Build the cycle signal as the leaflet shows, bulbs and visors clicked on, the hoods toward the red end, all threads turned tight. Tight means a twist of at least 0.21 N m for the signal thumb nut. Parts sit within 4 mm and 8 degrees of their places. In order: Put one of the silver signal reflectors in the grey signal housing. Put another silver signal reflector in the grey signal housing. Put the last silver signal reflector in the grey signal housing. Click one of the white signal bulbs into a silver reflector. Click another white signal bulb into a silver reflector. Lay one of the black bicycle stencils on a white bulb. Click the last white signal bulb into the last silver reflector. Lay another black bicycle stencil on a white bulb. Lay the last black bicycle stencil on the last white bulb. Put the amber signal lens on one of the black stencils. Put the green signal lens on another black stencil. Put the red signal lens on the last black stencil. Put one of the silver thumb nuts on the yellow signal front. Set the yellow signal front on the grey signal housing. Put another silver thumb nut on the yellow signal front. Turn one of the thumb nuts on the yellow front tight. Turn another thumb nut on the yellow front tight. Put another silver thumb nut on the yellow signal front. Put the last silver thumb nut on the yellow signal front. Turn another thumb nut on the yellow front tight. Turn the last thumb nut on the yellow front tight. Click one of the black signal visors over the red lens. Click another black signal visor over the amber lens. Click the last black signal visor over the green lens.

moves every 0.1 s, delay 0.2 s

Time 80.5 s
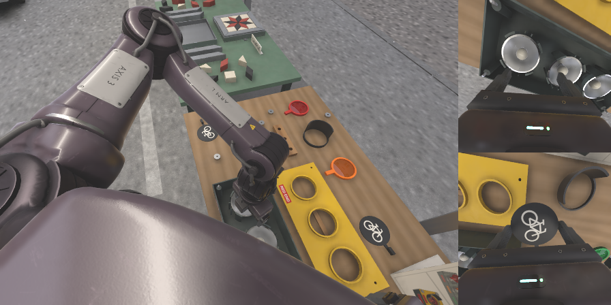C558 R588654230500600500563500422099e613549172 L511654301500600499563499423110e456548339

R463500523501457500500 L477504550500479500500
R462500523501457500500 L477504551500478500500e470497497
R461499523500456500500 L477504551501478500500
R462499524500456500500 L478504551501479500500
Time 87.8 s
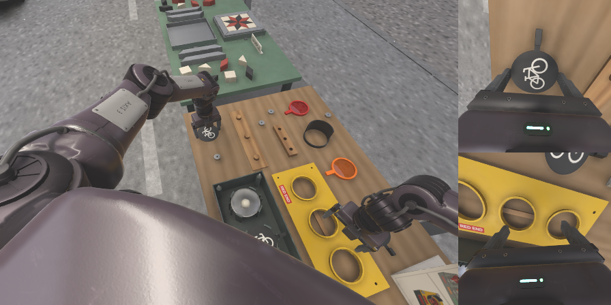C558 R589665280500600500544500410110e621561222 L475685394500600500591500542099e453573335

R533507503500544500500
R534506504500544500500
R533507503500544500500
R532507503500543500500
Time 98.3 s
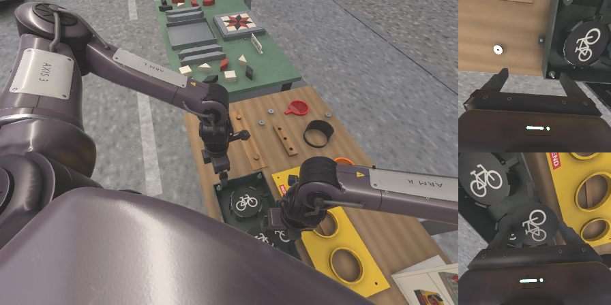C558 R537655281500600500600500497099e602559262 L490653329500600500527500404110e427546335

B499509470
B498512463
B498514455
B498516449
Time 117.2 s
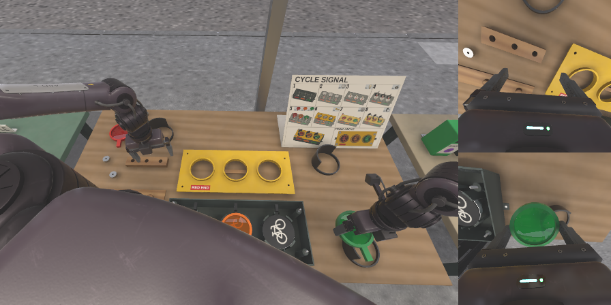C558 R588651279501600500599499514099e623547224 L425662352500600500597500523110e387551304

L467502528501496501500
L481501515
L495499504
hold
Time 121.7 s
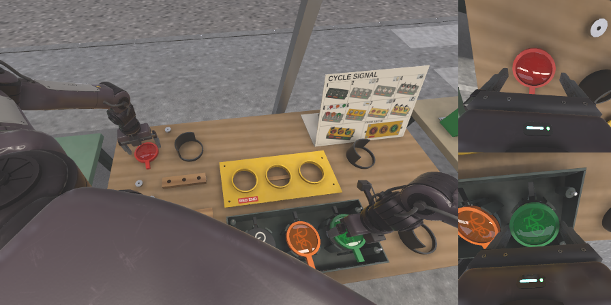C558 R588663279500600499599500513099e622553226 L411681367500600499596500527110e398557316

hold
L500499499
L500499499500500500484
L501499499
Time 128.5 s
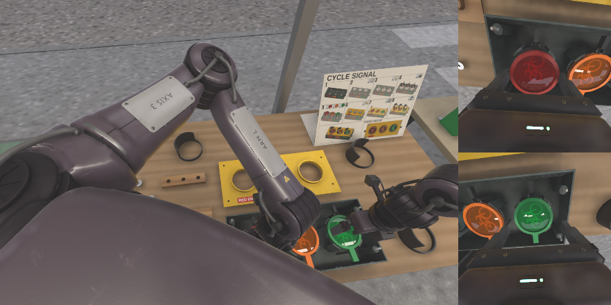C558 R587653279499600500599501512110e622549224 L521662271499600500599501512099e487560328

hold
hold
hold
hold
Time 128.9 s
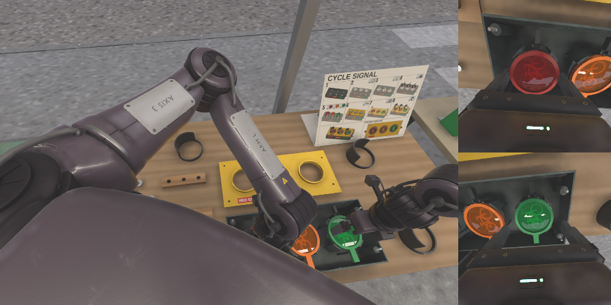C558 R588653279500600500599501512110e622549223 L521662271500600500599500512099e487560328

R497499500 L498499501
hold
hold
hold
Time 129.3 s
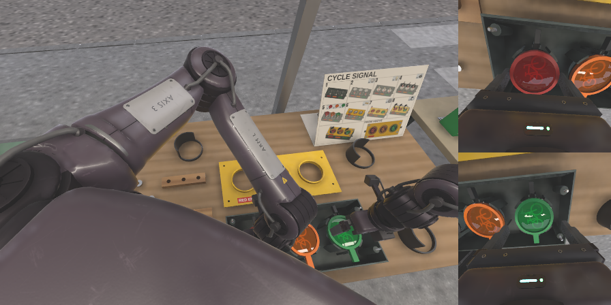C558 R587653279500600500599501512110e622549224 L520662272500600500599500512099e487560328

hold
L498500499
L497499499
L497499499
L499500499
L499503499
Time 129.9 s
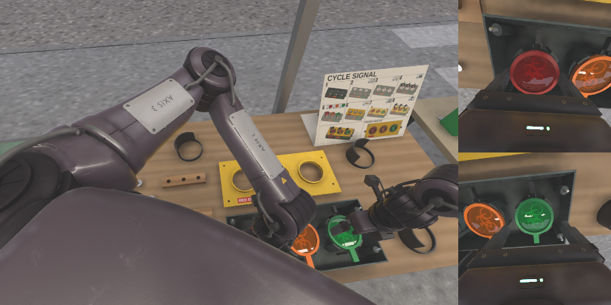C558 R587653279499600500599501512110e622549224 L520662271500600500599500512099e487560328

L499504499
L499505500
L499505500
L498505500
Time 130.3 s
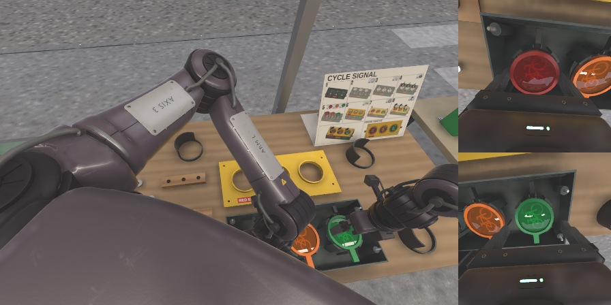C558 R587653279499600500599501512110e622549224 L520664271500600500599500512099e487562328

L498505499
L499504499
L499499499
hold
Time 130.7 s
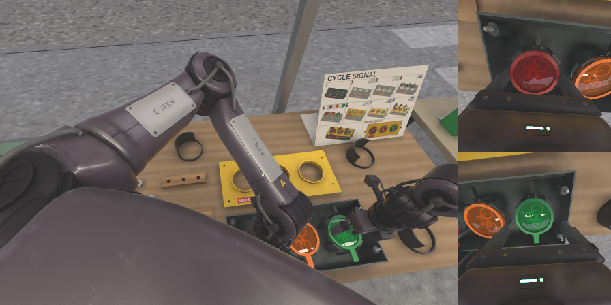C558 R587653279500600500599500512110e622549224 L520666271500600500599500512099e487563328

hold
hold
hold
hold
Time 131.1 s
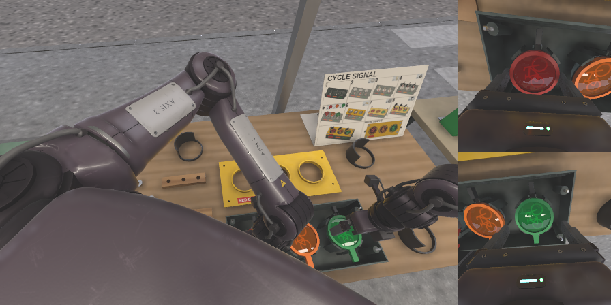C558 R587653279499600500599501512110e622549224 L520665271500600500599500512099e487563328

L499500500500500500511
hold
hold
hold
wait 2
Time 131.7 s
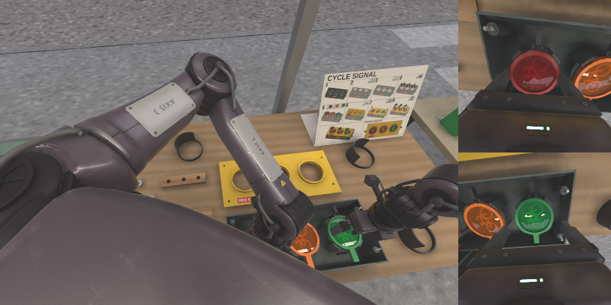C558 R587653279499600500599501512110e622549224 L520666271500600500599500512110e487563328

L498496499500500499460
L498484500500500499460
R496500503 L495474505500497500460
R486504516 L484473518500491500460
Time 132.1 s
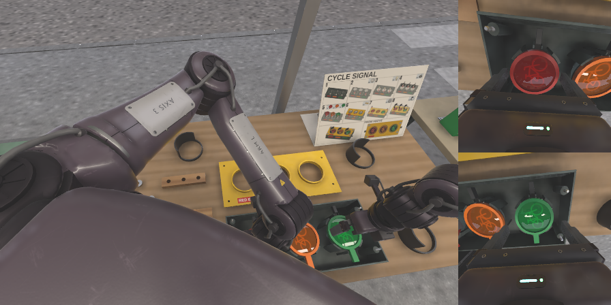C558 R587653279499600500599501512110e622549224 L520663271500600500599500512105e486561328

R475508531 L474479532500484500460
R468511541 L467491541500480500500
R465512544 L464501545500479500500e439491515
R466512543 L464505545500478500500e437492509
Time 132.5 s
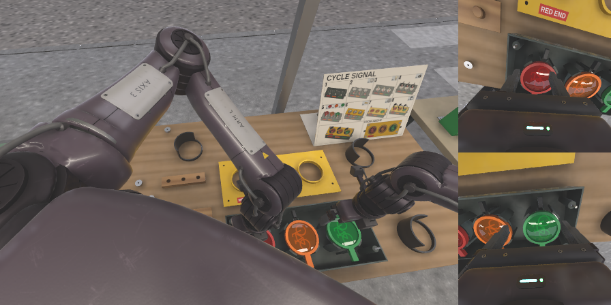C558 R578656291499600499599501512110e617552240 L510654285500600500594500533050e469554337

R467511542 L465504543500478500500e437491503
R467512541 L465504542500479500500
R467511542 L466504543500479500500
R467512542 L465505544500478500500
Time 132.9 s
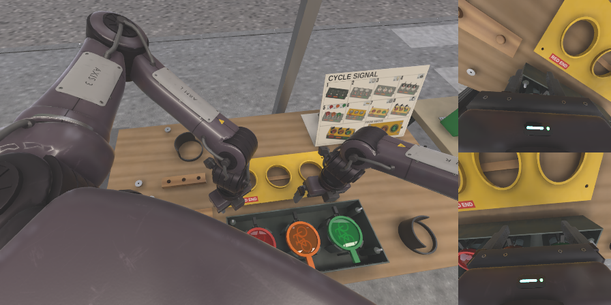C558 R564662311500600499599501512110e604558259 L496656304501600500578500562050e441550338

R468512542 L465504544500478500500
R470511538 L466504544500478501500e457503483
R476509531 L466504544500478501500
R488504517 L466505543501478500500
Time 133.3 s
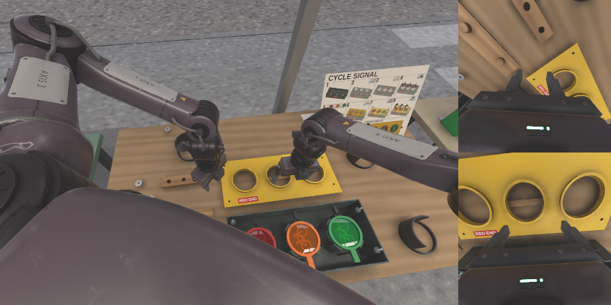C558 R550668329500600499599501512110e585564273 L481658324501600499552500585050e418550331

L467504542501478500500
L467503542500479501500
L467503543500479501500
L466504544501478500500
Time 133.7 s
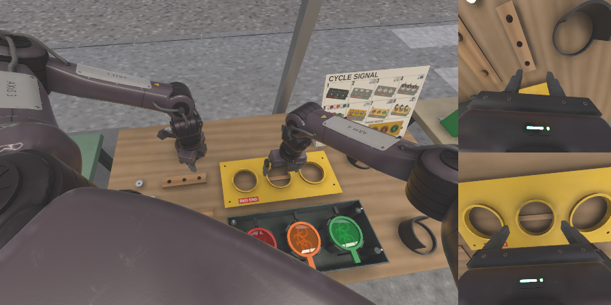C558 R548669334500600499599500512110e579565276 L466661345500600499521501598050e407551324

L466504544501478500500e501500501
L466504544500478500500e507499506
L467503544500478500500
R501499498 L467503543501479501500
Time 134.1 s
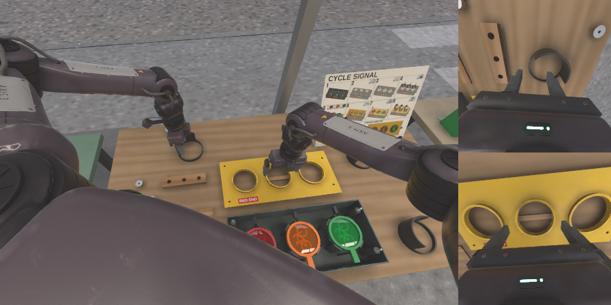C558 R547669334500600500599500512110e579565276 L451663365501600499487501599050e406551323

L467504542501479501500
L467505543501478500500
L468508541501479500500
L476517531501485500500
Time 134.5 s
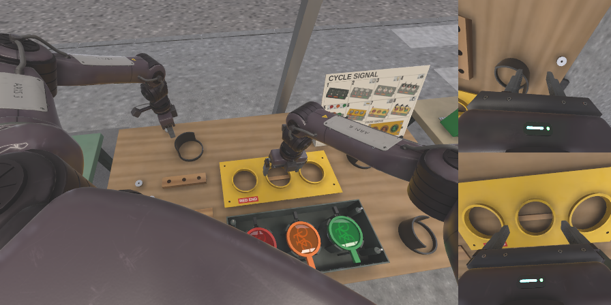C558 R547669334500600500599500512110e579565276 L436665385501600499455501589050e412554327

L485524519500490500500
L493516507
L498503500501499501500
hold
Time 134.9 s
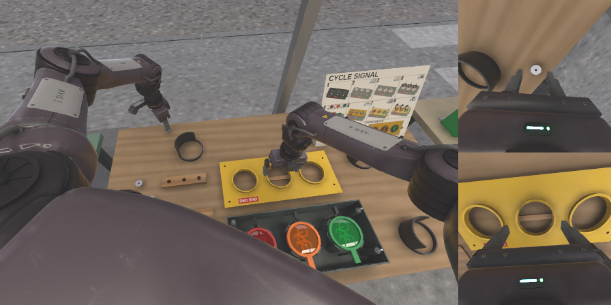C558 R547669334500600500599500512110e579565275 L429674395501600499440502580050e423563331

hold
hold
hold
R502500498 L502499497
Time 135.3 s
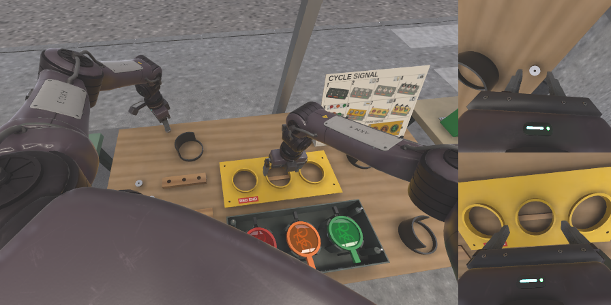C558 R547669334500600500599500512110e579565276 L429673396501600500440501580050e423563332

R502500498
hold
hold
hold
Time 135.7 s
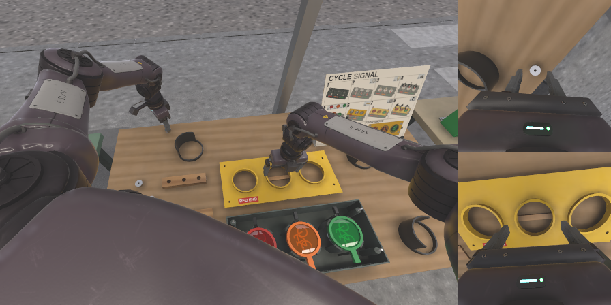C558 R548669334500600500599500512110e579565276 L429674395501600500440501580050e423562331

R501513498 L502511500
R501525499 L503523502
R500524499501500499500 L503523500
R501516499 L501515499
R500507498 L500507497501500501500
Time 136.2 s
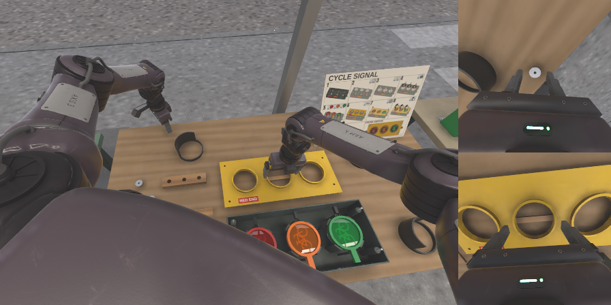C558 R548676334500600500599500512110e576570276 L430680396501600499440501580050e430569332

R500501498
hold
R501499498500501500460 L501497497500500500470
R501499498500501500460 L501498498
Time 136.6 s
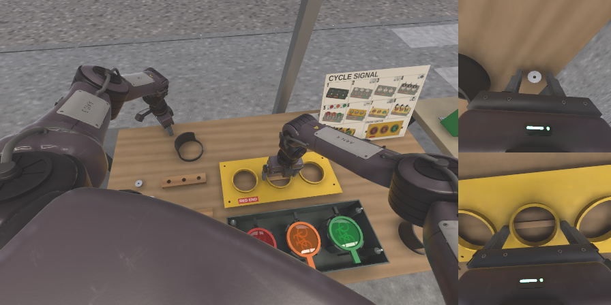C558 R548679334501600500599499512110e575571276 L430684396500600500440500580050e431571332

R500499498500500500460
hold
hold
hold
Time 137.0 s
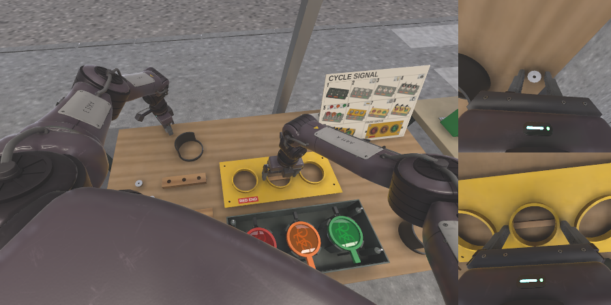C558 R548679334501600500599499511110e574571276 L430684397500600500440500580028e432572332

hold
R501499498500500500460 L500498497500500500492
R501499498500500500490
R501499498500500500490
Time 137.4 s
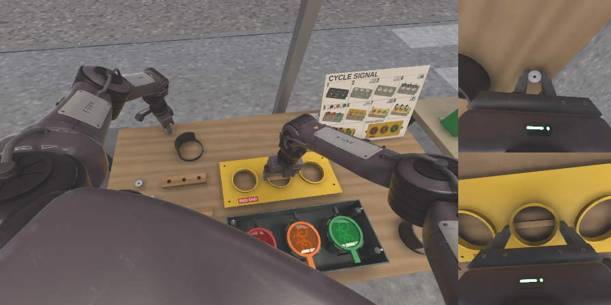C558 R548679334501600500599499511101e575571276 L430684397500600500440500580026e432572332

R501499498500500500490
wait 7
L501497496
hold
hold
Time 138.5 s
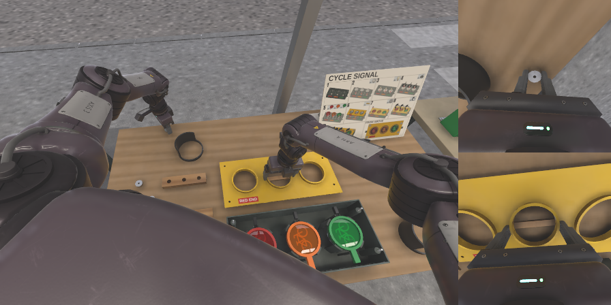C558 R548679334501600500599499511101e575571276 L430684396500600500441500580026e431571332

hold
R501485498
R501471497 L500498496
R501459492
